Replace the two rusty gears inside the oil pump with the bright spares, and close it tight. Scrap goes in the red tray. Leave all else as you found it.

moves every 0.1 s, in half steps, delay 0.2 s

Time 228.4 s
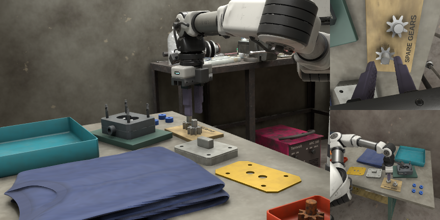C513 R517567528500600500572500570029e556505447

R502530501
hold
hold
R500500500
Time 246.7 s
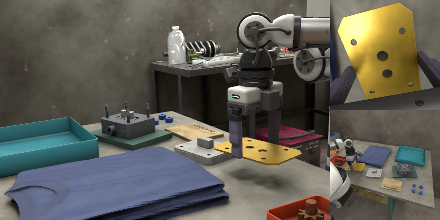C513 R543565454500600500578500562099e632515440

R436462571500496500500
R428484580
R426494583
R426498583502498501500
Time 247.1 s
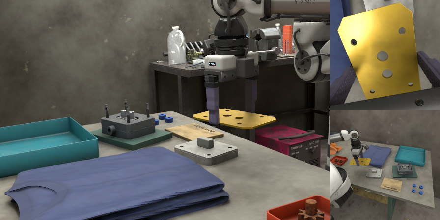C513 R532553466500600500577500564100e620505438

R424498582e386494497
R425498581500496500500e380510499
R427498582
R427498582502498501500
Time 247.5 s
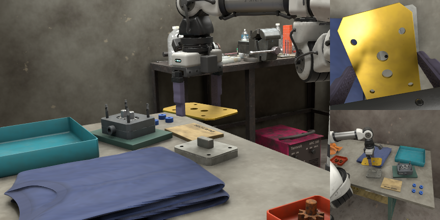C513 R516553484500600500576500565100e596500438

R426496583502498501500e385514524
R425496581e384522530
R425498581500498500500
R427498582499496502500
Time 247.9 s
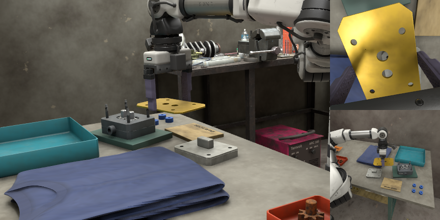C513 R500553502501600500574499567100e571501442

R426496583
R427498582502498501500
R430500577502498501500
R442502562
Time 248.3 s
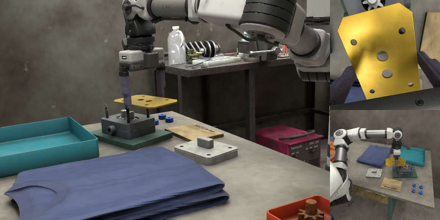C513 R484553520501600500573500568100e549500453

R458504544499498502500
R477504521
R492500505
R499498497502500501500
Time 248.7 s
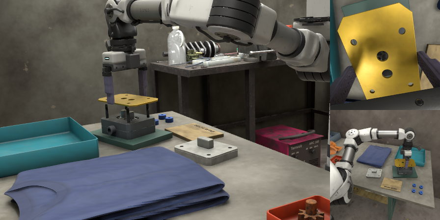C513 R473555532500600499572500570100e535501466

R501496498
hold
R500502500
R500506500
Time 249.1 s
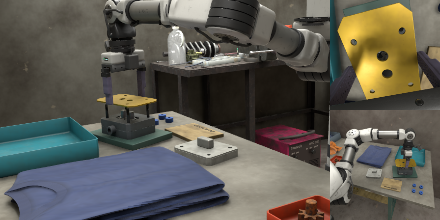C513 R473555532500600500572500570100e534501466

R500508500
R500506500
R500506500
R501504498
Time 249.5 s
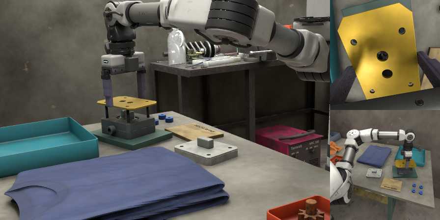C513 R472557532500600500572500570100e534502466

hold
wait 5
R503496499
hold
hold
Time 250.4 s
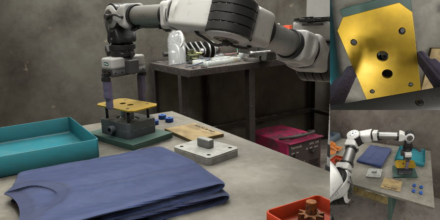C513 R473558532500600500572500569100e534502466

R501516498
R501536498
R500540500
R500532500
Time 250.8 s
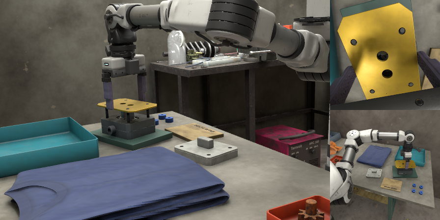C513 R473559532500600500572500569100e534503465

R500516500
hold
hold
R500502500500500500510
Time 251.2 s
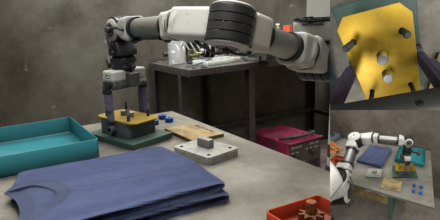C513 R473566532500600500572500569100e533506465

hold
hold
hold
hold
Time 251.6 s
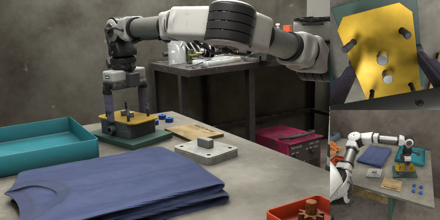C513 R473566532500600500572500569100e533506465

hold
R503492499
R503456499
R505422496500500500460
R528422475500502500460
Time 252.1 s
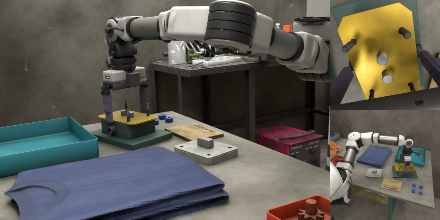C513 R473566532500600500572500569110e533506465

R556446453500504500460
R574472436500504500460
R583490429500504500460
R585500429501504498460
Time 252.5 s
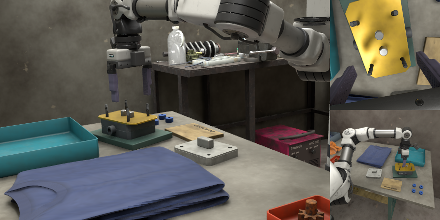C513 R479551527500600500573500568090e540499461

R584502428499504497464
R584502428498504499500
R585502429
R584506428501504498500
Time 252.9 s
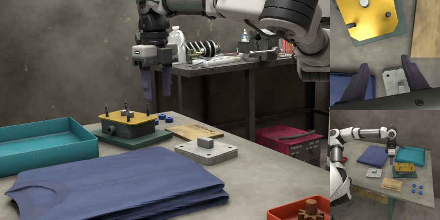C513 R496550512500600500575500566044e560499447

R580516430
R568544441498504499500
R552568455498504499500
R530572474
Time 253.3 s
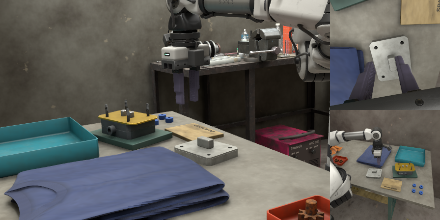C513 R514552496500600500577500564034e582504437

R512560489500502500500
R501534498
hold
R500500500
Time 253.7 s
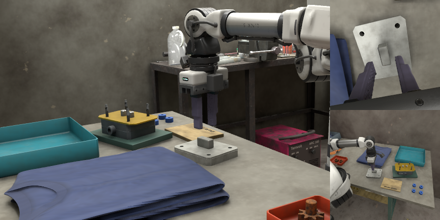C513 R522565490500600500578500562034e593513434

hold
R500502500
R500512500
R500526500
R500538500500502500500
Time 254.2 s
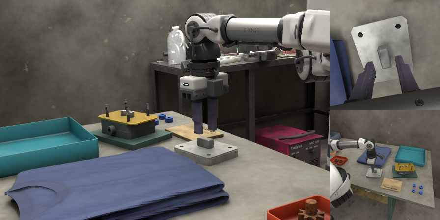C513 R522567490500600500578500562034e592513434

R500544500
R500530500
hold
hold
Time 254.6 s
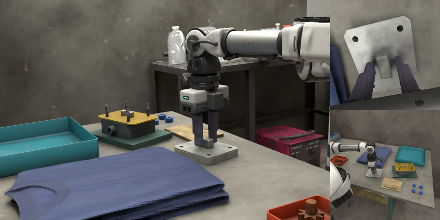C513 R522575490500600500579500562034e592517433

R500498500500500500466
hold
hold
hold
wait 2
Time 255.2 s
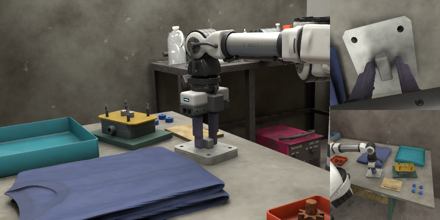C513 R522576490500600500579500562034e592517433

hold
R500500500500500500500
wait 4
R499502502
hold
hold
R500482500
R500460500
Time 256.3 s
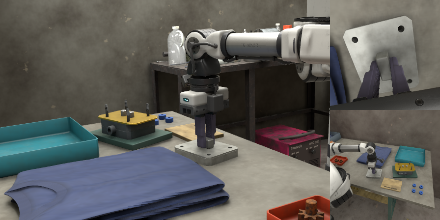C513 R522576490500600500579500562018e592517433

R500432500500498500500
R499412502500496500500
R487402509
R474406522500498500500
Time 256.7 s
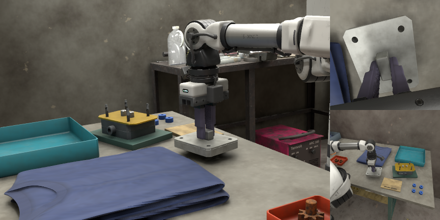C513 R522568490500600500578500562018e592514434

R453428541500496500500
R436454556
R426476564500496500500
R422490567
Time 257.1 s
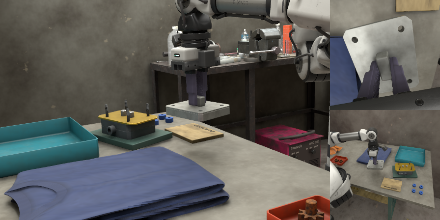C513 R516550495500600500577500564018e585503437

R421496568501496503500
R419498567501496503500
R419496567
R421496568500498500500
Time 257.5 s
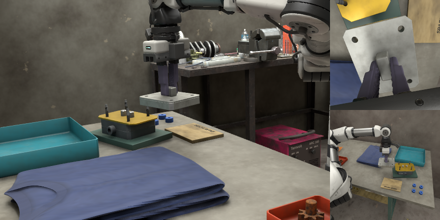C513 R500547509500600500575500566018e564498446

R422498567500496500500
R425500562
R439504551501498503500
R457506539501498503500
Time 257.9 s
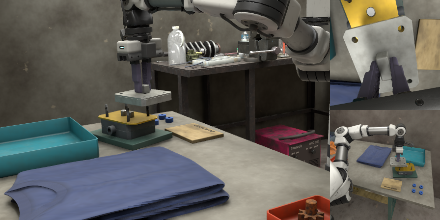C513 R483547524501600500573499568018e545496459

R477504518
R492500505500498500500
hold
R501494498
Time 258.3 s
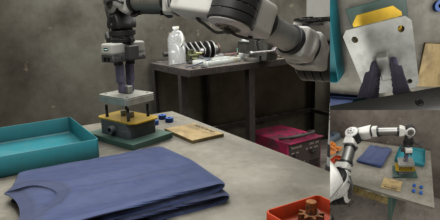C513 R473549532500600500572500569018e536497467

hold
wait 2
R501494498
hold
hold
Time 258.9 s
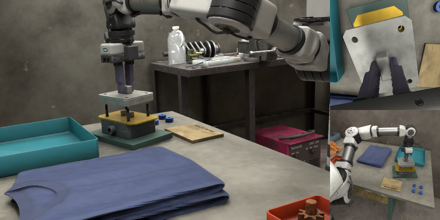C513 R473549532500600500572500570018e535497467

hold
R502500501
R502506501
R500508500
R500506500500502500500
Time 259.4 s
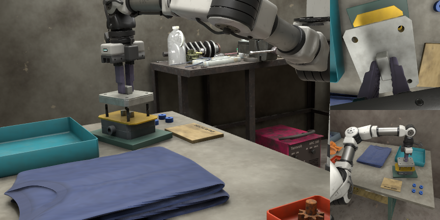C513 R473549532500600500572500569018e536497467

R502504501
R502502501
R500500500
hold
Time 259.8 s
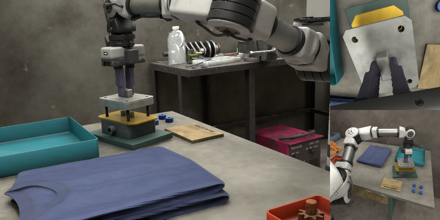C513 R473551532500600500572500569018e535498467

hold
R501514498
R501532498
R500534500
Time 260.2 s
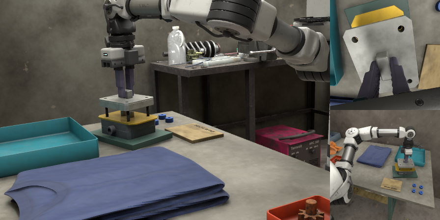C513 R473552532500600500572500569018e535498467

R500524500
R502512501
hold
hold
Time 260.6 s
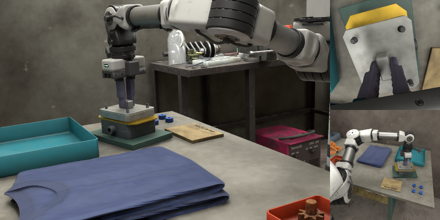C513 R473559532500600500572500569018e534501466

R500496500
R500500500500500500516
hold
hold
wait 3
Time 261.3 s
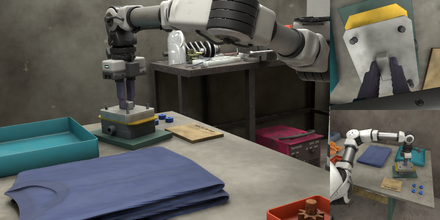C513 R473560532500600500572500569018e534502466

R500496500
R500476500
R502454504500496500500e501490506
R511450524500482500500e492500509
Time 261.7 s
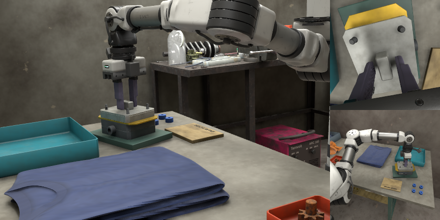C513 R473559532500600500572500569034e534502466

R522458547500470500503e483500520
R530474564500462500500
R534488574501460498500
R535496576501460498500e476496534
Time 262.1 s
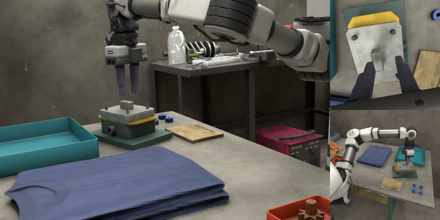C513 R475550537500600500564500577034e533500468

R535500576500462500500e470510536
R534510574500462500500
R533518571500460500500e473510535
R528538560501460498500e469528530
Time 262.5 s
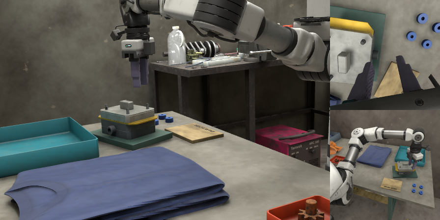C513 R483548553500600500539500592037e528499476

R519558548501460498500e473530523
R511572528500460500500e484526511
R506576513502462501500e491522504
R502572504502466501500e494522498
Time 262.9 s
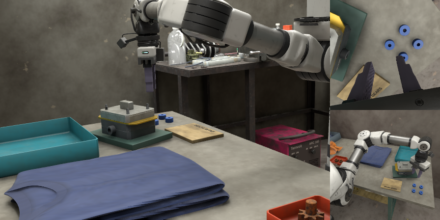C513 R489556566500600500510500600037e522503483

R500560500500472500500
R500534500500484500500
hold
R500500500
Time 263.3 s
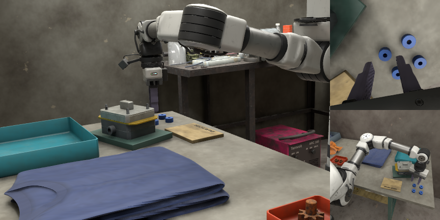C513 R489571568500600500484500599037e520507483

hold
hold
hold
R500516500
R498532499
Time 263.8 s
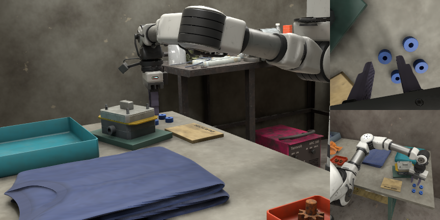C513 R489573568500600500482500598037e520508483

R498538499
R500534500
R500520500
hold
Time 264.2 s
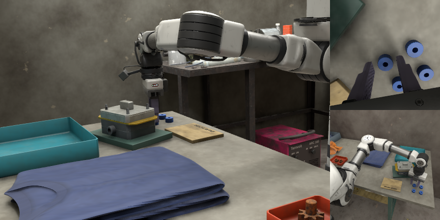C513 R489579568500600500482500598037e520510483

R500500500
R500500500500498500463
hold
hold
hold
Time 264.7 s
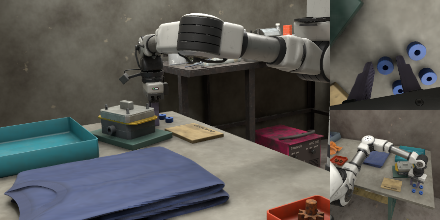C513 R489581568500600500482500598037e519512483

hold
hold
hold
hold
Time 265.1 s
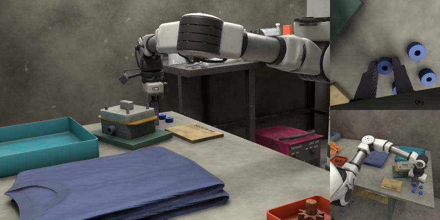C513 R489581568500600500481500598024e519512483

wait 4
R500486500
R500468500500496500500
R500444500500472500500
R500422500501446498500
R499404497501428498500e513466499
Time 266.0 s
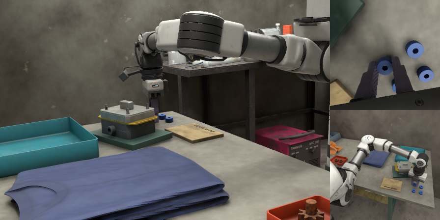C513 R489578568500600500480500598023e520510483

R500400488500420500500e515468495
R499410464500418500500e519484477
R497426437500416500500e530488457
R494456413501416498500
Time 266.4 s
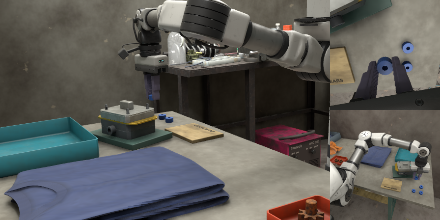C513 R489559567500600500436500577023e523502483

R493480399499416497500
R495494395498418499500
R495500400500422500500
R494502416500434500500
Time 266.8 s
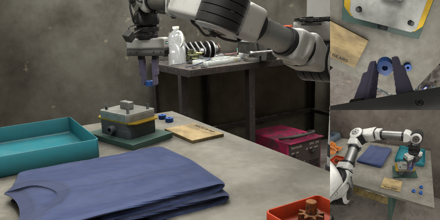C513 R488548550500600500403500525023e532498471

R496500436500450500500
R498500466500474500500
hold
R499502502498500499500
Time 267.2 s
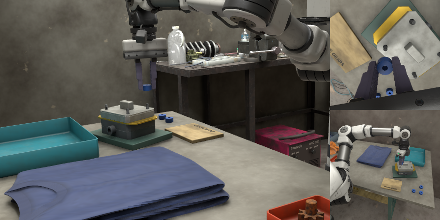C513 R487548531500600500403500476023e544494461

R499500502
R500502500
R501518498
R501536498e496522491
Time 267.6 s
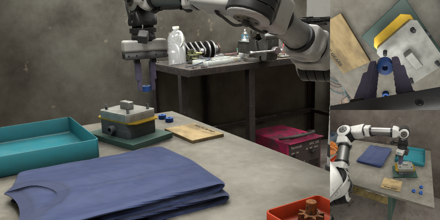C513 R487548530500600500404500473023e544494461

R500538500
R500530500
R500522500
R500518500
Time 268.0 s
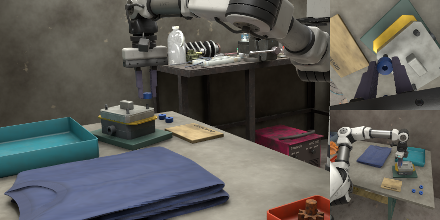C513 R487554530500600500404500473023e543497459

R500518500
R501520498500506500500
R501514498500544500500
R501504498500586500500
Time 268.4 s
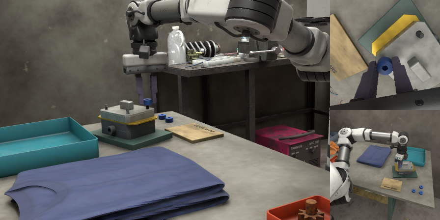C513 R487558530500600500404500473023e543499459

R501504498498606499500
R501504498497610501500e488540493
R501504498499610502500
R501504498500610500500
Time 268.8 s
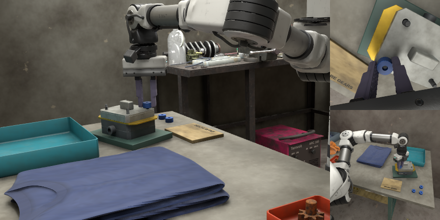C513 R487559530500600500403500524023e541504458

R501504498500610500500
R502502497499610502500
R502502497499610502500
R501504498497610501500
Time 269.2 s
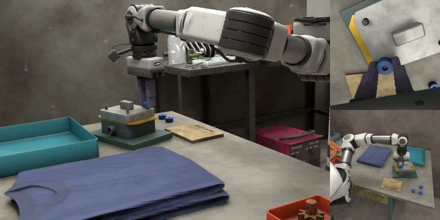C513 R487559530500600500451500587023e539511457

R501502498497610501500e496514500
R501502498498610499500e501500498
R502502497498610499500
R502502497497610501500e498510499
